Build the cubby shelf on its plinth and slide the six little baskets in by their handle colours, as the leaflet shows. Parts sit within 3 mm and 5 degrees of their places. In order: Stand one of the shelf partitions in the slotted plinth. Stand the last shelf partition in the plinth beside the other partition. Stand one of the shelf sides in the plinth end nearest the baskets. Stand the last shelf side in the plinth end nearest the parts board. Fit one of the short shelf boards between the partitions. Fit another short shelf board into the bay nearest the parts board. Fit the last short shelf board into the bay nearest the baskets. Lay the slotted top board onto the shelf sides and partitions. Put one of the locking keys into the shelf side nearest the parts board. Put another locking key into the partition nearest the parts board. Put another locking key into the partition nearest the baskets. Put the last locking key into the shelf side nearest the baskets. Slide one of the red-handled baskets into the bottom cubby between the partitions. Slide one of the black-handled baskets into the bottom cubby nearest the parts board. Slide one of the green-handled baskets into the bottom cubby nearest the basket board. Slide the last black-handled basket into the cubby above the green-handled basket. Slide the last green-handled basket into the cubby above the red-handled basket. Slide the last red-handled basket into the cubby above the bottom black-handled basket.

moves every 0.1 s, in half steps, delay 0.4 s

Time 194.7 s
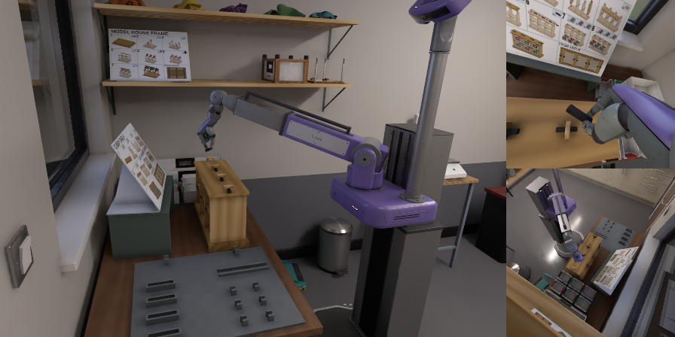C518 R453599637532592478409536521000t515542621i516563622m507532571r492529564l483531556e486549632

B496480500
B498491500
hold
hold
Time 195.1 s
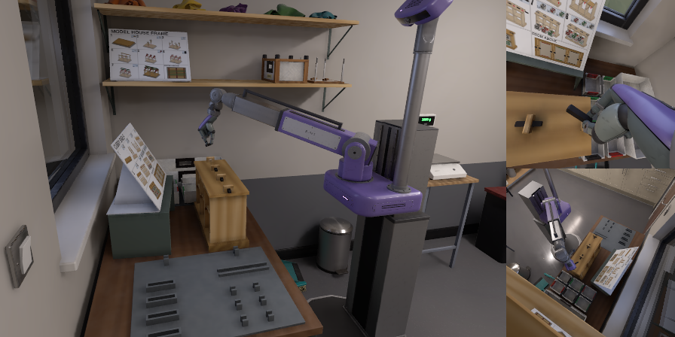C518 R450599658532592478409536521000t515542621i516563622m507532571r492529564l483531556e483549654

hold
hold
hold
hold
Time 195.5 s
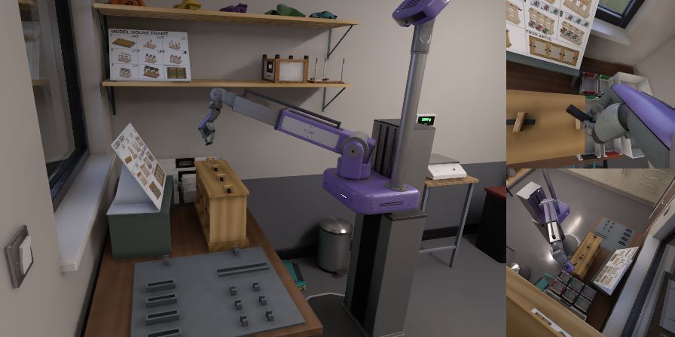C518 R450599661532592479409536521000t515542621i516563622m507532571r492529564l483531556e483549659

R502508509500494506500
R502518517503486513500
R502526525504480517500
R500530531505476522500
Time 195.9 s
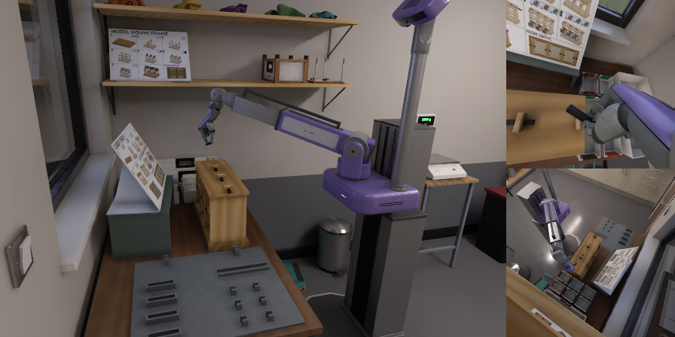C518 R450599661532592479409536521000t515542621i516563622m507532571r492529564l483531556e483549659

R500534533506474524500
R498536531506472524500
R496534530506472524500
R497534528506474524500
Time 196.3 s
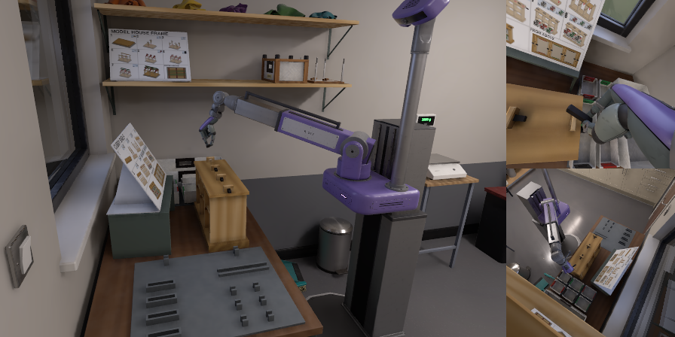C518 R450603665525595483405528512000t515542621i516563622m507532571r492529564l483531556e486553662

R497534526508474525500
R499536520506476524500
R500536515505480520500
R500532506503486513500
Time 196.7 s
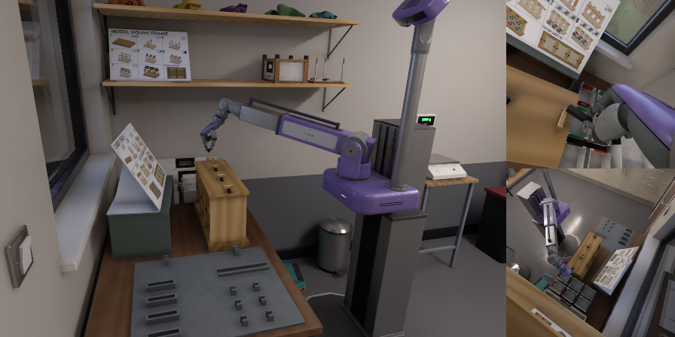C518 R448611672511599491401511493000t515542621i516563622m507532571r492529564l483531556e491562669

R502518500
hold
hold
R500498500
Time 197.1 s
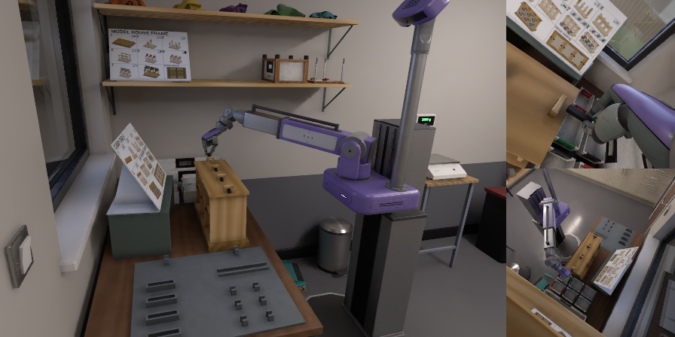C518 R447619676497600495403496478000t515542621i516563622m507532571r492529564l483531556e496571674

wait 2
R504500493
R505504487502500500500t502513495i502486497
R506504485
R504500484
